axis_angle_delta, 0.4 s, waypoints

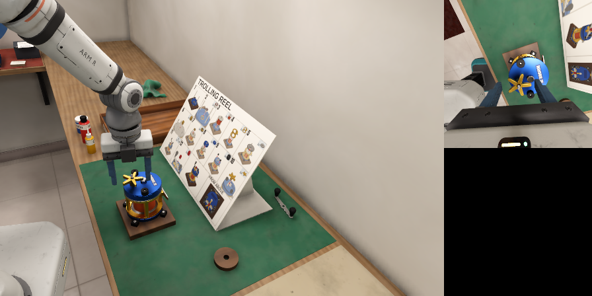R 321 265 947, 0 0 -100, 100 6 0, 70. Base. Camera 365 -365 1450, 23 80 -55, 97 -23 7

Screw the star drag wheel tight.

position: 0.0 -0.2 0.0; rotation: 0.00 0.00 1.00 52.0
